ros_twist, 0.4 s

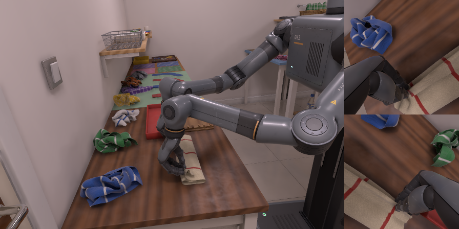R 616 -52 845, -48 -2 -88, 88 2 -48, 0, tips 16 42 125, 24 54 126, 6 52 125, -13 47 121. L 609 158 848, -48 0 -88, -88 -3 48, 0, tips 16 -39 124, 24 -52 125, 6 -48 125, -13 -47 121. Base. Camera 632 783 1325, -1 -91 -41, -100 5 -8

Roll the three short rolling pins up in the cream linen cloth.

right_twist: {linear: {x: 0.023, y: 0.001, z: -0.007}, angular: {x: 0.00, y: -0.04, z: 0.00}}
right_gripper: {position: 0.000}
right_thumb: {thumb_x: 0.000, thumb_y: 0.000, thumb_z: 0.000}
right_index: {index_x: 0.000, index_y: 0.000, index_z: 0.000}
right_middle: {middle_x: 0.000, middle_y: 0.000, middle_z: 0.000}
right_ring: {ring_x: 0.000, ring_y: 0.000, ring_z: 0.000}
left_twist: {linear: {x: 0.024, y: 0.000, z: -0.009}, angular: {x: 0.00, y: -0.04, z: 0.00}}
left_gripper: {position: 0.000}
left_thumb: {thumb_x: 0.000, thumb_y: 0.000, thumb_z: 0.000}
left_index: {index_x: 0.000, index_y: 0.000, index_z: 0.000}
left_middle: {middle_x: 0.000, middle_y: 0.000, middle_z: 0.000}
left_ring: {ring_x: 0.000, ring_y: 0.000, ring_z: 0.000}
cmd_vel: {linear: {x: 0.000, y: 0.000}, angular: {z: 0.000}}
